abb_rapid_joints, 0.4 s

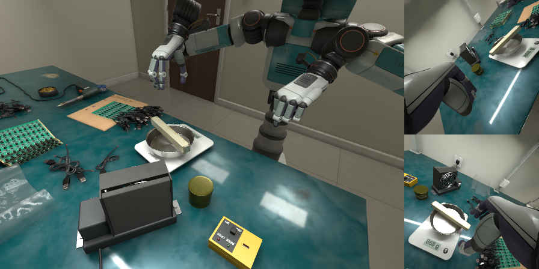R joints 49 60 -20 127 59 -94 59, 502 -264 200, 3 21 -98, 98 -20 -1, 70, tips 15 5 122, 21 90 123, 4 90 123, -13 90 119, -28 90 104. L joints 80 49 -66 133 53 -80 54, 479 72 172, 9 -4 -99, -90 43 -10, 0, tips 22 -45 80, 18 -49 119, 6 -37 87, -9 -31 78, -19 -32 71. Torso joints 290. Camera 957 131 428, -70 -42 -57, -55 83 7
T_ROB_R: MoveAbsJ [48.6,60.3,-20.1,127.3,58.7,-94.1,58.5], vmax, fine, tool0;
T_ROB_R: g_MoveTo 69.9;
T_ROB_R: Set_thumb [14.9,5.3,122.3];
T_ROB_R: Set_index [21.1,90.3,122.6];
T_ROB_R: Set_middle [3.7,90.2,123.1];
T_ROB_R: Set_ring [-12.6,90.4,119.3];
T_ROB_R: Set_little [-27.7,90.5,103.7];
T_ROB_L: MoveAbsJ [79.7,49.0,-66.2,133.3,53.2,-80.1,54.3], vmax, fine, tool0;
T_ROB_L: g_MoveTo 0.0;
T_ROB_L: Set_thumb [21.5,-44.9,80.0];
T_ROB_L: Set_index [18.0,-49.4,119.2];
T_ROB_L: Set_middle [6.3,-36.8,87.2];
T_ROB_L: Set_ring [-8.9,-31.1,78.1];
T_ROB_L: Set_little [-19.5,-31.9,70.8];
Set_torso [289.7];

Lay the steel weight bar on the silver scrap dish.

Stop;
